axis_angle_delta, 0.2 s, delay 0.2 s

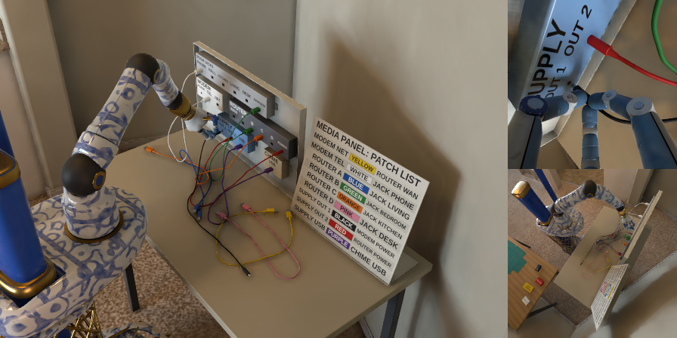R 700 151 866, 58 -16 -80, -77 22 -60, 5, tips 0 -16 145, 6 0 141, -9 1 143. Base. Camera -569 -1078 2030, 62 50 -60, 63 -78 0

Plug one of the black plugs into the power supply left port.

position: 1.0 -0.2 0.2; rotation: 0.67 -0.01 0.75 0.2; gripper: 0.0; thumb: 0.0 0.0 0.0; index: -1.2 -0.1 -0.7; middle: 1.1 -0.1 -0.6
base: 0.0 0.0 0.0
